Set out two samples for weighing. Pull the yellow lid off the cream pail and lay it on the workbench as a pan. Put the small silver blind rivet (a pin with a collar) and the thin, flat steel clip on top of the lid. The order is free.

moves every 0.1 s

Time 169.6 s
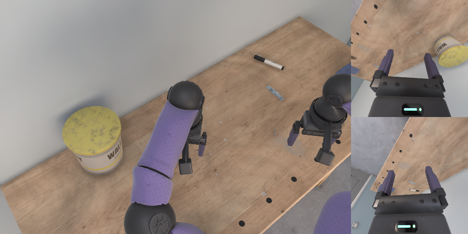C554 R575659343500600500401500513068e614622303 L503660339500600500401500513068e489628287

R501500498500500500495 L501499498500500500497
R496504499498504503500 L495503499503502503500
R489511500496510508490 L486510502507506508494
R484515501494513511500 L481513504510508511500
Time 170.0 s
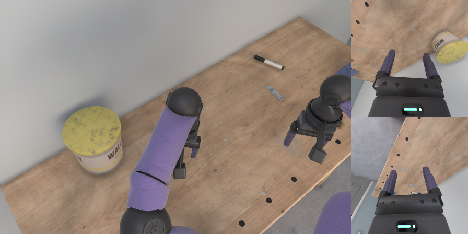C554 R572662343492600496403493523058e614624304 L499663340492599507402491518062e487630285

R482516501493513511495 L480514504511509511497
R482515501493514511500 L480513503511509511500
R483515501494514512496 L480513503510509511497
R483515501494514512500 L480513503510509512500
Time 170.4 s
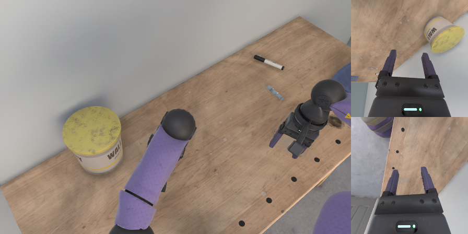C554 R563669345474596489412481544049e614629308 L490669342478594525409471529056e481639281

R483515502494514511495 L480513503511509512497
R483515502493514511500 L479513503511509512500
R483515502493514512495e500510505 L482512506511509512497e497571515
R483515503494514512500e500513507 L483513506510509511500e505562510
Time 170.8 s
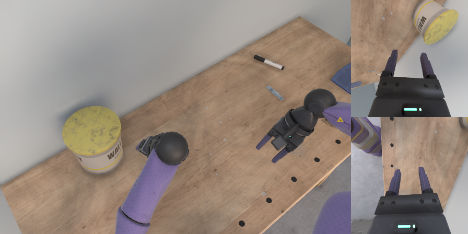C554 R555676347455588486428474564039e615634311 L481675346468584544420451535050e477664283

R484514503494514511495 L480514501510507511497e506550496
R484514502494514511500 L480513501510507512500
R483513502494514511495 L479512502510508512497
R483514503494514512500 L479512502510509512500
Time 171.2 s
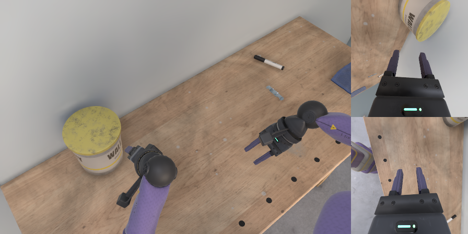C554 R547682349439578489448471580029e616640314 L472680347461570561434433535044e481684280

R483514504494514512495 L480513502511508512497
R484514504494514511500 L481513503511508512500
R484514503493513511495 L481512503510508512497
R483514504494514512500 L481511503510508512500
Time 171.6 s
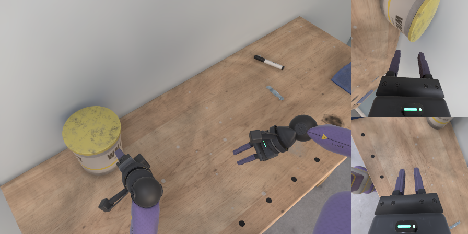C554 R539689351424565496471473592019e617647316 L463686349459552575452418531038e486697272

R483514504494514512496 L481512503511509511497
R484513504494514511500 L481512502511509511500
R506494494503496497500 L499498498501500501500
L499498498
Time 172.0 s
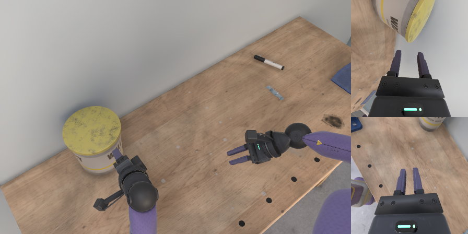C554 R537691352421562499478474594015e617651317 L462686351459547578457415529035e488699270

hold
hold
hold
L502497499500500500500
L503494501
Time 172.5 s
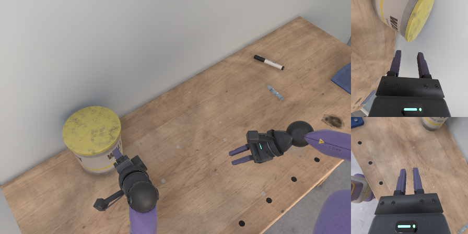C554 R537690351422562498477473594015e617650317 L462685350459547578457415529035e488699270

L503492503
L503494504
hold
R501499499
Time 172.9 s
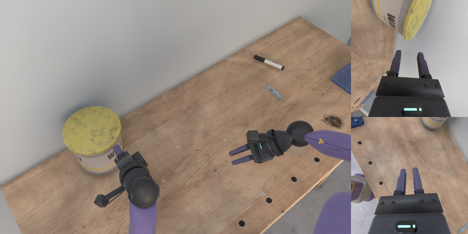C554 R537691352422562498477473594015e617650317 L462684352459547578457415529035e487697272

hold
R501499497
Le497496499
Le491488493
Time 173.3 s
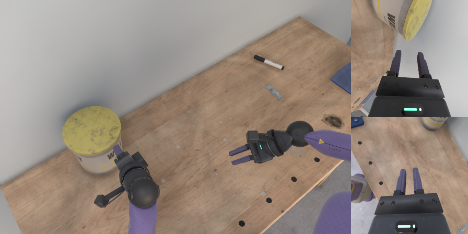C554 R537690351422562498477473594015e617650317 L462684352459547578457415529035e486697271

Le488482488
Le487478487
Le488477489
Le490477491
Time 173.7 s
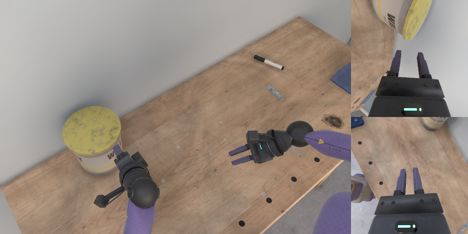C554 R537690351422562498477473594015e617650317 L462684352459547578457415529035e481689265

Le491477492
Le492477493
Le494480496
hold
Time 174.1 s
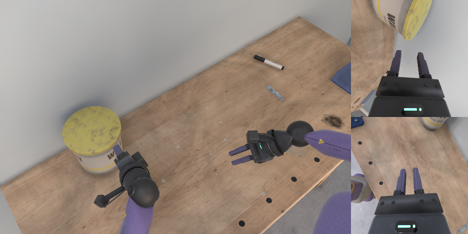C554 R537690351422562498477473594015e617650317 L463684352459547578457415529035e478680261

L501499499
hold
hold
R501500499500501500485 L500499498
R502503504498506503500 L494503500503503503500
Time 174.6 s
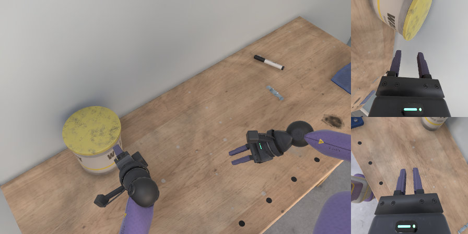C554 R537691352422562499477473594015e617650317 L462684352459547578457415529035e478679261

R503507510497511507500 L489508501506506506497
R504509512496514508500 L486510501508508507500
R504509513496514508500 L486510501508508507500
R503509513497514508500 L486510501508507507500
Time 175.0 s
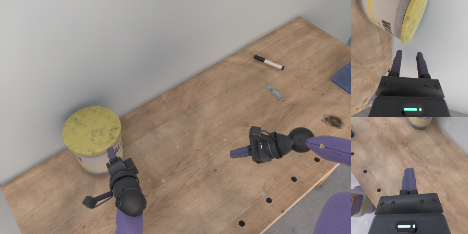C554 R538694357416554511498478597000e620655317 L456688353464535587468408524032e480683257

R503509513497515508500 L486510501507507508500
R504510513497515508500 L486509501507507508500
R504509513497514508500 L486509501508507507497
R504509513496514508500 L486509501508508507500
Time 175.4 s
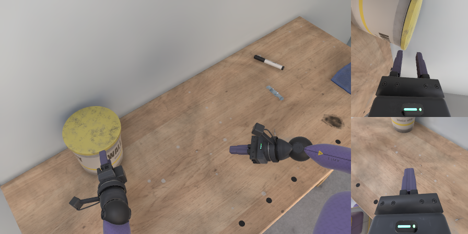C554 R539699364414544527522484596000e622661318 L450693354471521593481403516029e480682256

R504509513496514509500 L486509500508508507500
R504509513497514509500 L487509500508507507500
R505510512497514508500 L487509501508507507497
R504509511497513507500 L488508501507507507500e497500524
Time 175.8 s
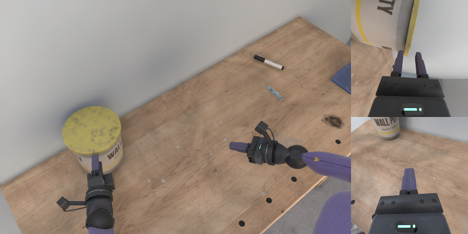C554 R540704370417535543544494590000e622668317 L443698355481508598493400506026e477676261

R504507510497512506500 L490506500506506506500
R503504506498508504500 L494503499504504504500
R502501502499504503500 L498500498502502502500
hold
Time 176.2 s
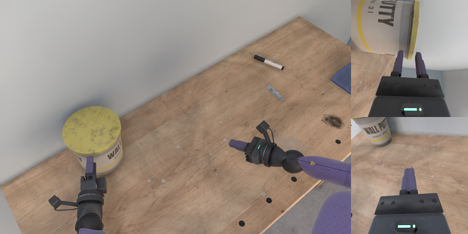C554 R541706374420532552555500584000e621672317 L439701356487500599500400500026e477677267

hold
R501499498 L502498498
hold
hold
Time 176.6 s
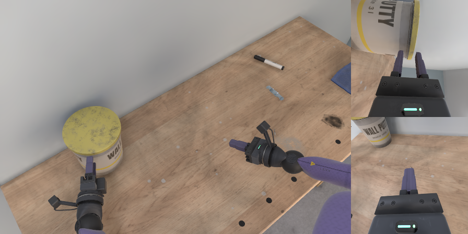C554 R541706374420531552555501584000e621673317 L439701356487500599500400500026e477677268

hold
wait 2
R502498497
R502498496
hold
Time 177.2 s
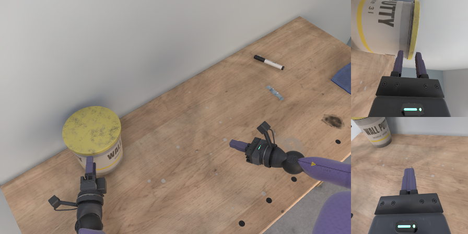C554 R541706374420531552555501584000e622672317 L439701356487500599500400500026e477677268

hold
hold
L500495503
L499493507
L499494507
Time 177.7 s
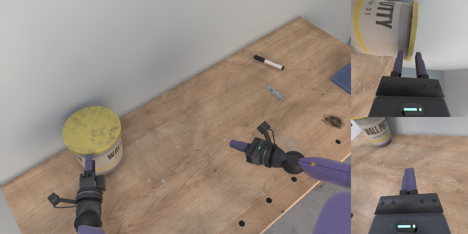C554 R541706374420531552555501584000e622672317 L438700358487500599500400500026e477676270

L500496505
L502497505
L502497505
hold
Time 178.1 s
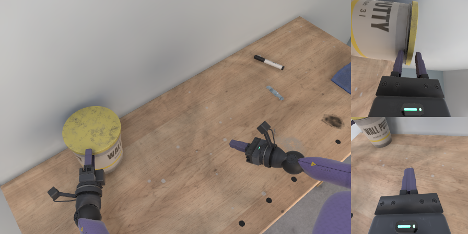C554 R541706374420531552555501584000e622672317 L438700361487500599500400500026e477676275

hold
hold
L503498497500500500474
hold
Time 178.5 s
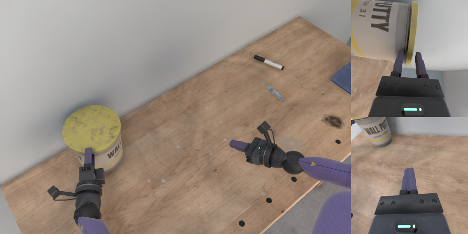C554 R541706374420531552555501584000e622672317 L437699362487500599500400500023e477676275

hold
hold
hold
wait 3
R501497498 L509497494500503500500
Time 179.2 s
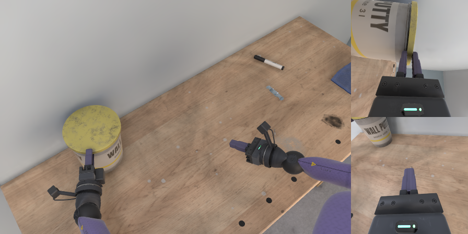C554 R541706374420531552555501584000e622672317 L437699362487500599500400500011e477676275

R501495498 L516497490500507500500
L525497486500511500500
R502498498 L532497483500514500500
L535496482500516500500
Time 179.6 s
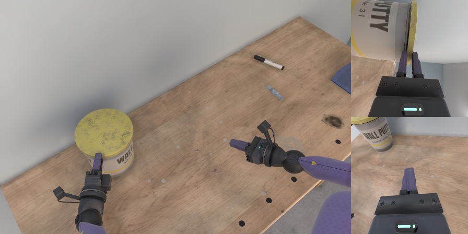C554 R541705374420531552555501584000e622671317 L445699359499500600500400500011e476674269

L536496483500516500500e501503484
L536497484501516500500e502507487
L535498485501516500500e503507489
L535498486501516500500e502506493
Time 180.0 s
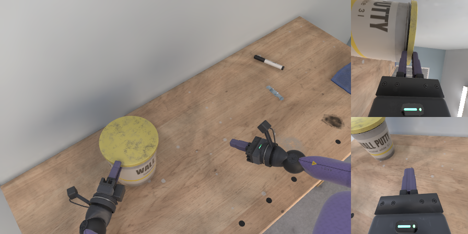C554 R541705374420531552555501584000e622671317 L459699352523500597500400500011e477676262

L535498487501516500500e502506495
L536498487500516500500e502507496
L536498488500516500500e503508497
L536498489501516500500e503509500
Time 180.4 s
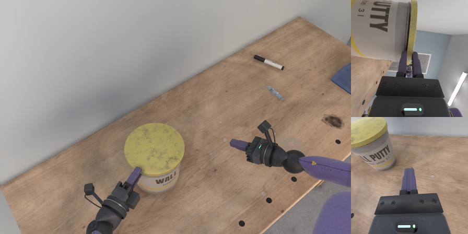C554 R541705374420531552555501584000e622671317 L474699347545501589500400501011e478679258

L536498489501516500500e502509502
L537498489500516499500e501505502
L536498490500516499500
L530499492501513500500
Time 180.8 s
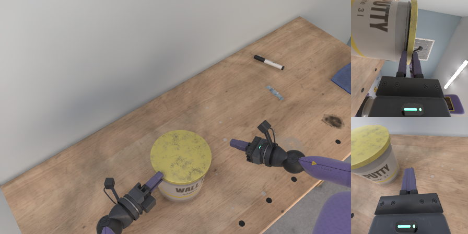C554 R541705374420531552555501584000e622671317 L491699343568501574500400501011e479680258

L521500495501509500515
L512500496500505500500
hold
hold
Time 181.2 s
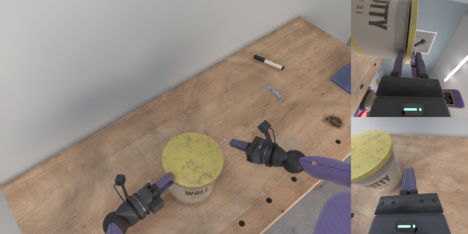C554 R541705374420531552555501584000e622671317 L497699342574500568500400500026e479680259

R499499498 L500499498
R492498500 L496499494
R484498501 L491500489e502506498
R480499501 L492509490e504510499
